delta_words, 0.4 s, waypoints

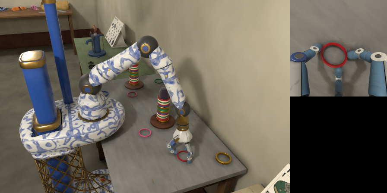R 202 833 815, 8 98 -16, -39 18 90, 65, tips 0 -57 148, 28 16 133, -28 16 133. Base. Camera 837, 1 52 85, 100 -2 0

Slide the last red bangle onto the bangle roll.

R down 1 tipaway 0 close 17t500517501i500500500m500500500
